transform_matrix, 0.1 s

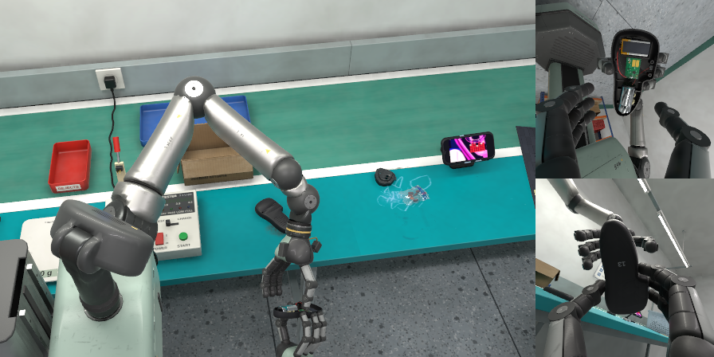R 447 119 57, 26 63 73, 60 -70 38, 58, tips 0 -35 145, 23 26 146, 0 40 146, -23 40 147. L 420 137 113, -24 -65 -73, 62 -67 39, 88, tips 0 54 145, 23 -51 147, 0 -52 147, -23 -52 147. Camera 272 -582 1329, 9 67 -74, 99 -14 -1
right matrix: -0.753 0.604 0.261 0.447 -0.345 -0.699 0.626 0.119 0.561 0.381 0.735 0.057; gripper: 0.058; thumb: 0.000 -0.035 0.145; index: 0.023 0.026 0.146; middle: 0.000 0.040 0.146; ring: -0.023 0.040 0.147
left matrix: 0.743 0.625 -0.240 0.420 0.359 -0.674 -0.645 0.137 -0.565 0.393 -0.726 0.113; gripper: 0.088; thumb: 0.000 0.054 0.145; index: 0.023 -0.051 0.147; middle: 0.000 -0.052 0.147; ring: -0.023 -0.052 0.147

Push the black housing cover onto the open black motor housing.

right matrix: -0.752 0.605 0.261 0.447 -0.345 -0.700 0.626 0.119 0.561 0.381 0.735 0.057; gripper: 0.043; thumb: 0.000 -0.001 0.132; index: 0.023 0.004 0.140; middle: 0.000 0.019 0.143; ring: -0.023 0.018 0.143
left matrix: 0.672 0.702 -0.234 0.426 0.465 -0.647 -0.605 0.169 -0.576 0.298 -0.761 0.135; index: 0.023 -0.052 0.147
